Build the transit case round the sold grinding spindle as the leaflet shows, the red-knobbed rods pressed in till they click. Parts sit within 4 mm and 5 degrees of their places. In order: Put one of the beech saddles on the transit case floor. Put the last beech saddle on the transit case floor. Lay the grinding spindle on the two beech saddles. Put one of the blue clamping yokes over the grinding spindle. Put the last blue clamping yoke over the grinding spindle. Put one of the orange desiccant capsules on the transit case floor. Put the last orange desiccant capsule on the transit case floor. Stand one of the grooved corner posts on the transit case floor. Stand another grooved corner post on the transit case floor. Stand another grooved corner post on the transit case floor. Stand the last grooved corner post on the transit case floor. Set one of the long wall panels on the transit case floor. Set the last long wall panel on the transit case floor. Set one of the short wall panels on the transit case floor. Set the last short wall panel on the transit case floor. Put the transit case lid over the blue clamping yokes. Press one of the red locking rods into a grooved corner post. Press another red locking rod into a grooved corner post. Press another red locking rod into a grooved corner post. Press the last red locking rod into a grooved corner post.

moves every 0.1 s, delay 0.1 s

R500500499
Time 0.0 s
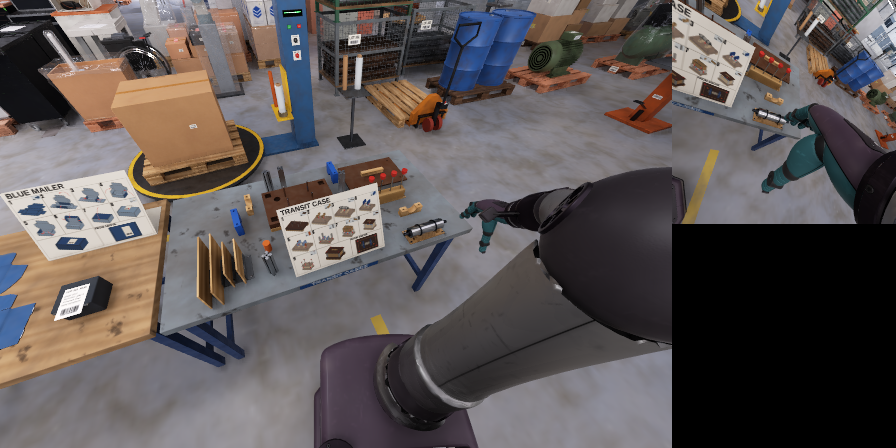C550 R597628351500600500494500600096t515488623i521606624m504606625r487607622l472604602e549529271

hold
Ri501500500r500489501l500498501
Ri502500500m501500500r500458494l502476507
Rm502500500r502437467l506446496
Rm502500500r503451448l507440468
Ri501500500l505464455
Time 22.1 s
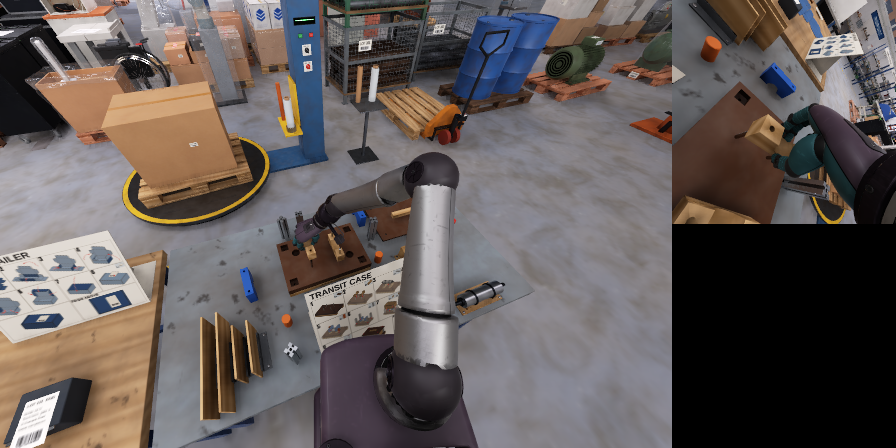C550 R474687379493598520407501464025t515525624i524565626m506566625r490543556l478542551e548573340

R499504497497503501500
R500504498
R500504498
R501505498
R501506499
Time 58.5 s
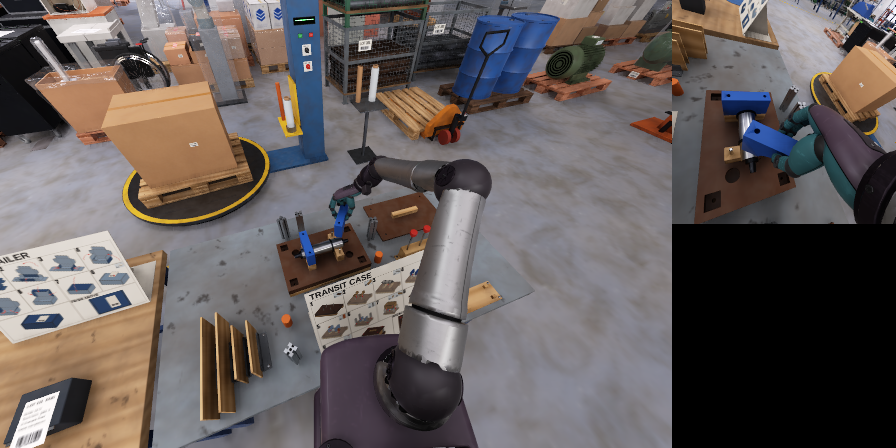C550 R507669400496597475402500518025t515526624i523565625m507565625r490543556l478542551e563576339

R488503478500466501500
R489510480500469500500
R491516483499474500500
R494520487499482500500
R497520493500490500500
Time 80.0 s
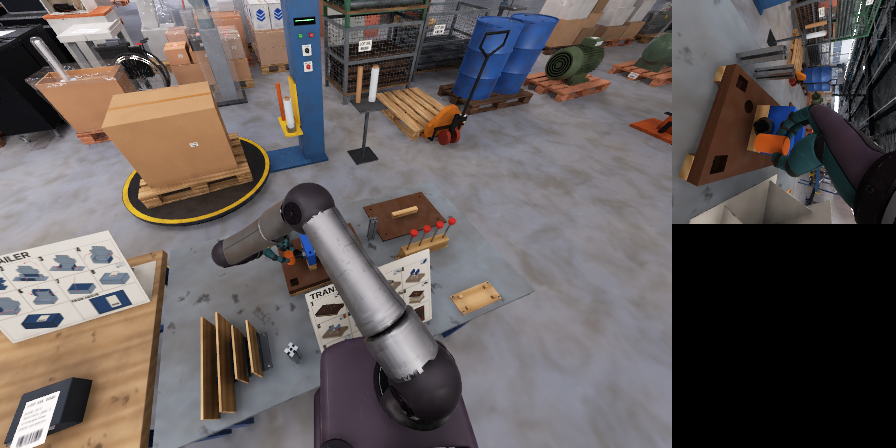C550 R459681368564577494509500600026t515527624i524567625m506568625r490543556l478542551e491582328

R502529544500499501500
R502540523
R501540507
R501533500
R501520499
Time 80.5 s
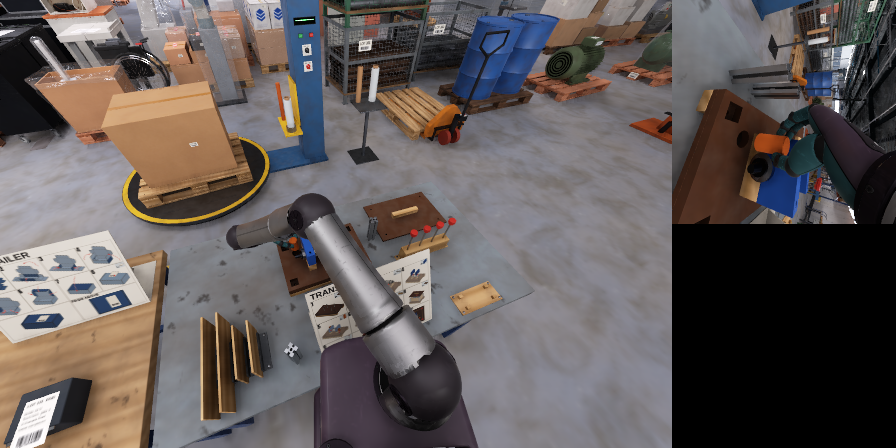C550 R459693386564577495507500600025t515527624i524567625m506568625r490543556l478542551e490596333

hold
hold
R501500498
hold
hold
R502501498500500502500
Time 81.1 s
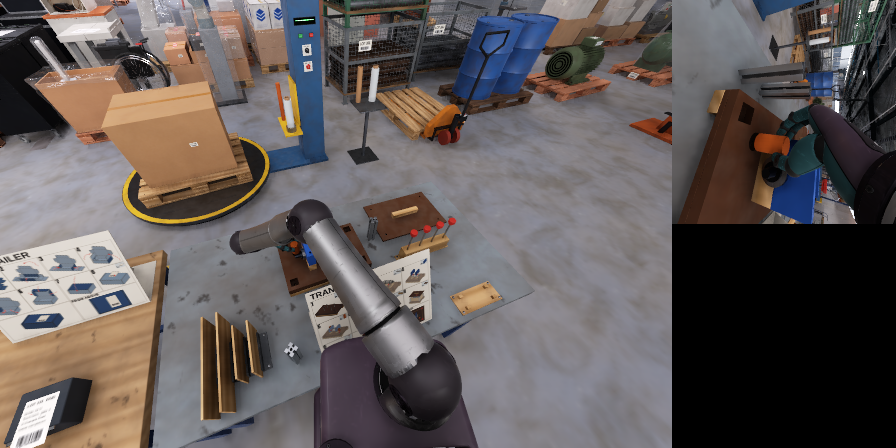C550 R459697386564577496507500600025t515527624i524567625m506568625r490543556l478542551e489598334

R503503498500500504500
R503504498
R502504499
R501504499
R501505499
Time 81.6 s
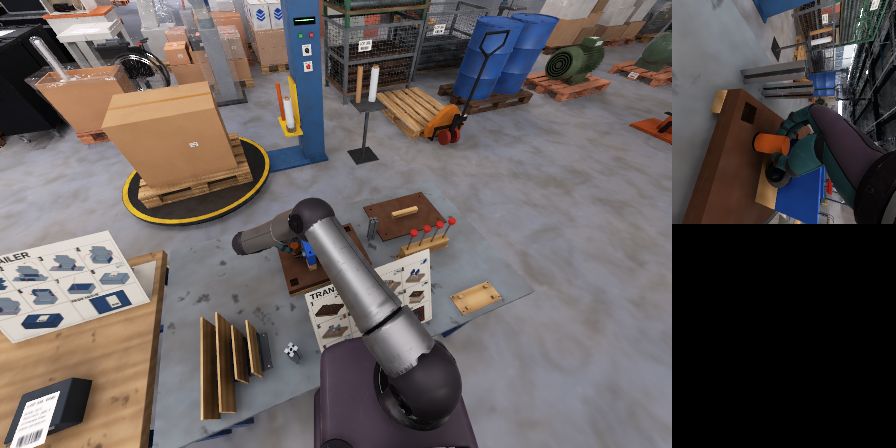C550 R459699385561579496507500600025t515527624i524567625m506568625r490543556l478542551e490598334

R501507499t500514497
R501509499
R501510499
R501510499
R501507499
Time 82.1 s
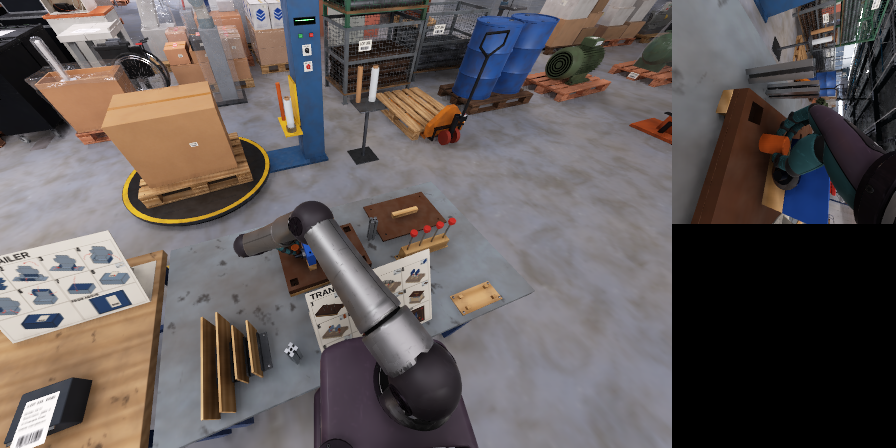C550 R459702385561579495507500600026t515527624i524567625m506568625r490543556l478542551e490600334

hold
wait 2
Rt501507498i500497499m500497499
R501498499t501500500i500500501m500499500
R501491499t500498500i500502500m500502500
R501482499t500496500i500504500m500504500
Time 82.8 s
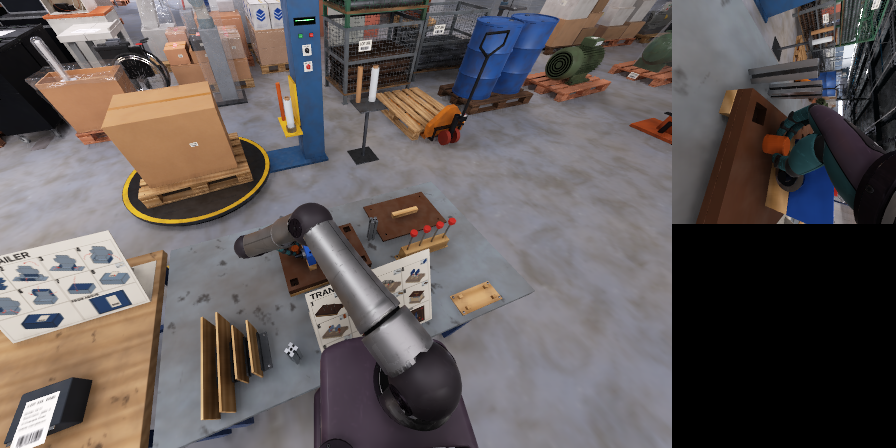C550 R459704385561579496507500600027t514526624i524568625m506568625r490543556l478542551e489601335

R501468499t500493500i500507500m500507500r500499502l500499501
R501456500500500501500m500505500r500496504l501497503
R502446506500498504500i500503500r500499505l501498505
R504443514501496508500t500499500r500499503
R506452528501492515500r500501504l500500502
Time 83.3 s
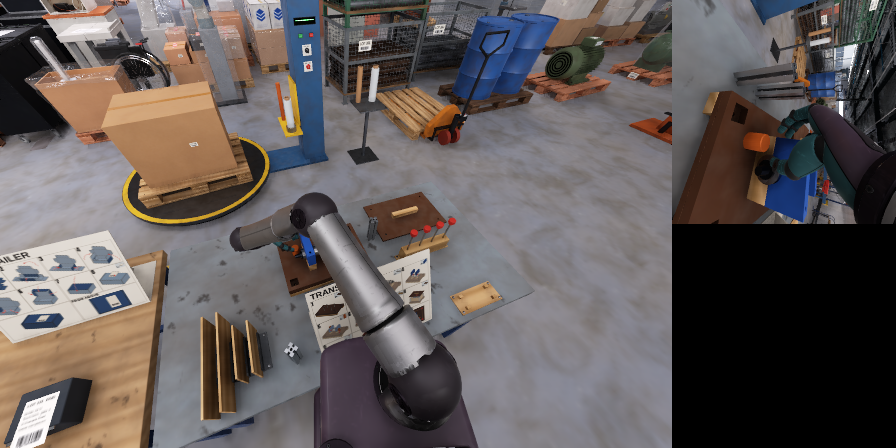C550 R459691386560580496506500600041t515519625i524575626m507575625r490541559l479539554e493592334

R507465540500489521500r500500504l500501503e544464507
R508480549499487525500
R508489552498486527500r500500502l500500502
R508496552497486528500l500500501
R508501552497487528500r500499501
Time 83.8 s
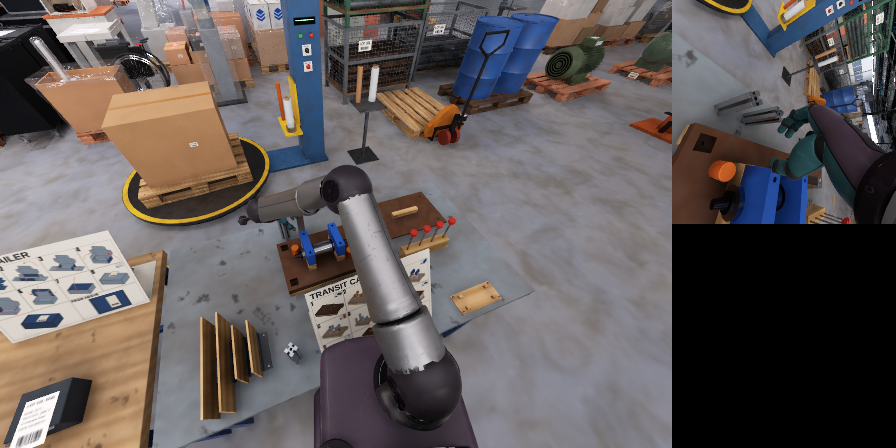C550 R460678402536593502491501600041t515518625i524575625m507575625r490541565l478540558e510578338

R507507547497488525500l501500501
R506513540497490521500r500499501
R505516528498493515500
R503517517499496510500
R502513507500498505500
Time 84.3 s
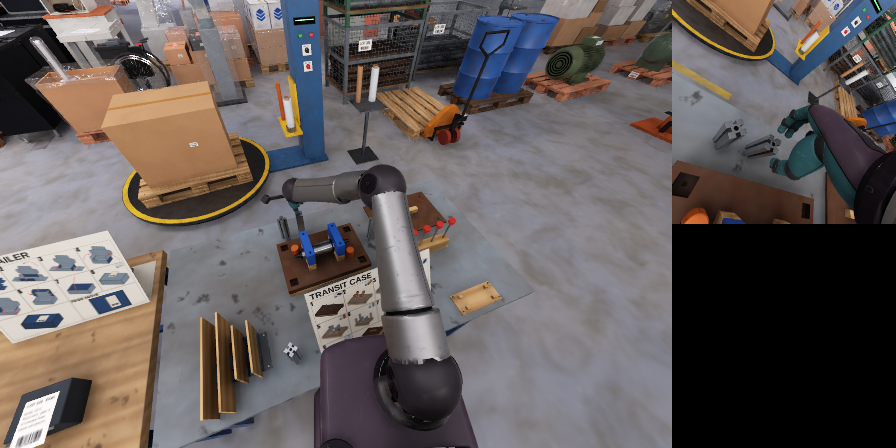C550 R461681420504600500475501597041t515518625i524575625m507575625r490540566l479540559e528585345

hold
hold
hold
hold
R501508500500499500500m500501500
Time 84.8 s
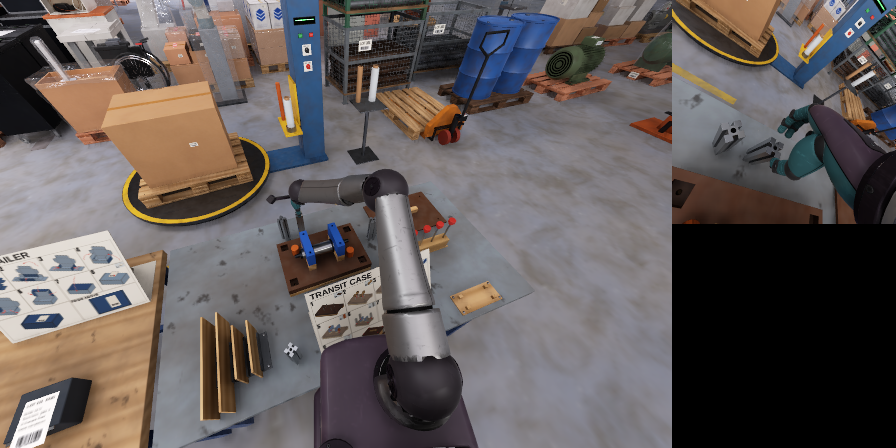C550 R461685423500600500474500596041t515518625i524575625m507575625r490540566l479540559e530588347

R501517500
R502524500499499500500
R501525500
R502521499
R501514499
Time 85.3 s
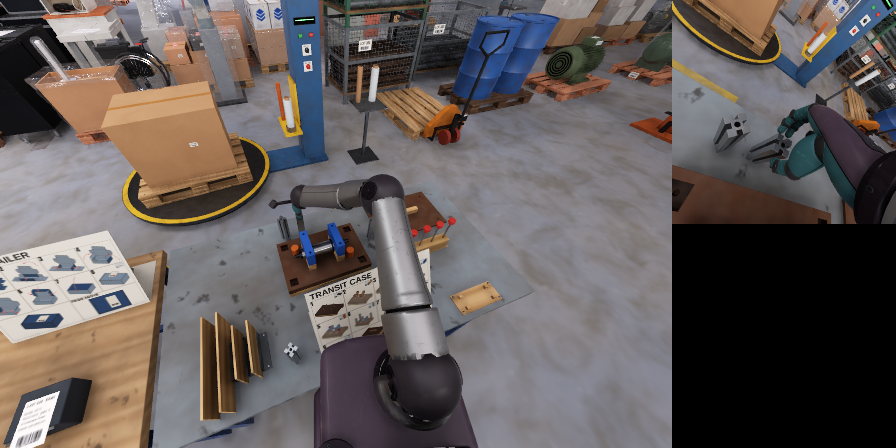C550 R461693423500600499473501596042t515518625i524575625m507576625r490540566l479540559e528594348

R501507499
hold
R501500499
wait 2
Rt500506500i500495500m500495500
hold
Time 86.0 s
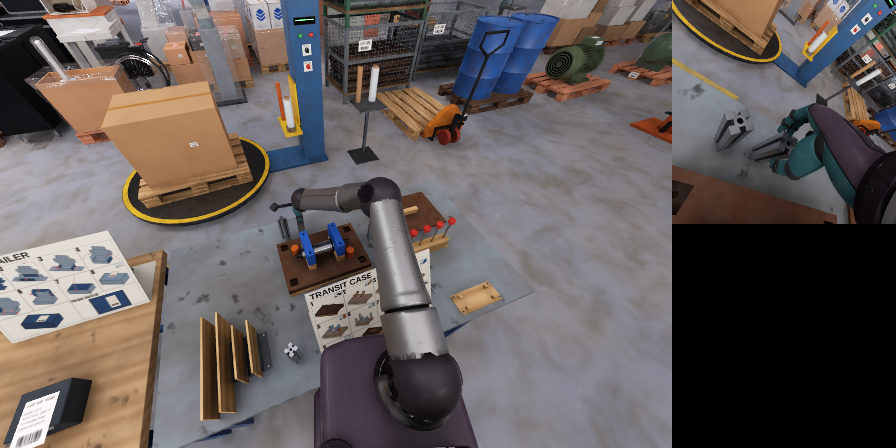C550 R461696423500600499473501596042t515519625i524575625m507576625r490540566l479540559e528595348

Rt500505500i500495500m500495500
Rt500505500i500495500m500495500
Rt500505500i500495500m500495500
Rt500505500i500495500m500495500
Rt500502500i499499500m500499500
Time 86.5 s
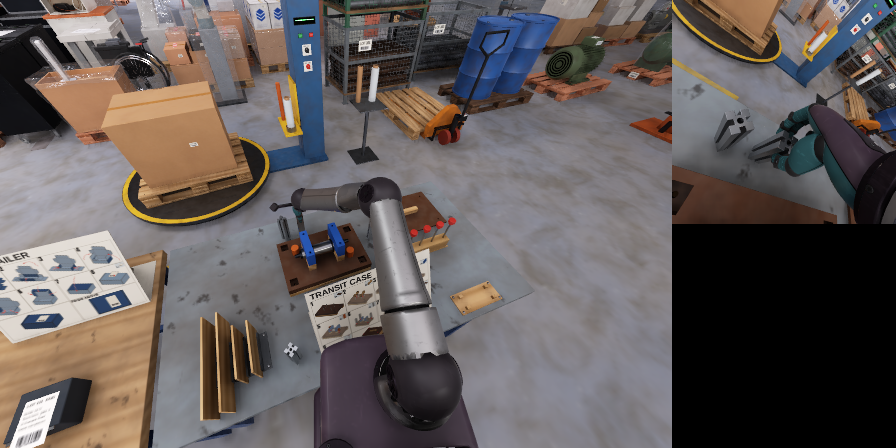C550 R461696423500600499473501596027t515526625i524568626m507568625r490540566l479540559e528595349

Rt501510497i499496498m500497498r500500499l500500499
Rt502518495i499493498m499493497r500500497l500500497
Rt502521493i499490497m499491496
R501494499r500500497l501500498
R501485499i498489497m500490497r500500497l501501498
R500472495r500500497l501501498
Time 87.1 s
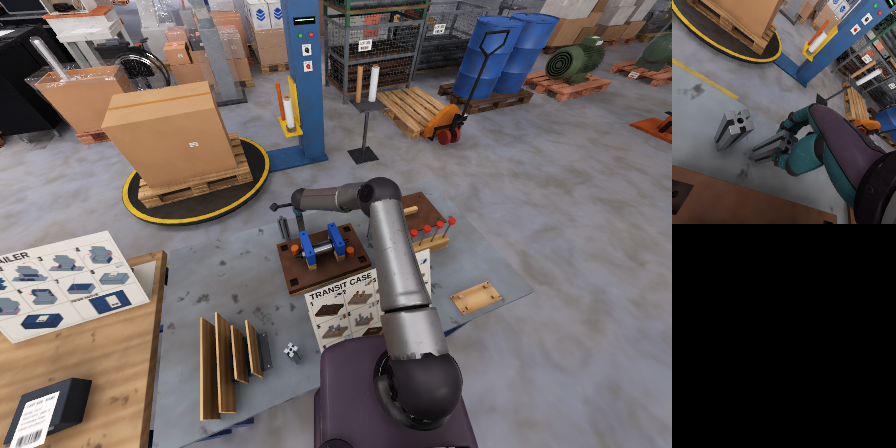C550 R461695423500600499473501596024t515528624i524567625m506567625r490540562l479540556e528595348

R497459489501499500500r500500497l500500498
R491451476501498500500r500500497l500500498
R483448461500496500500
R476454447500495500500t501519494r500501498l500501498
R472463437499495500500e491456477
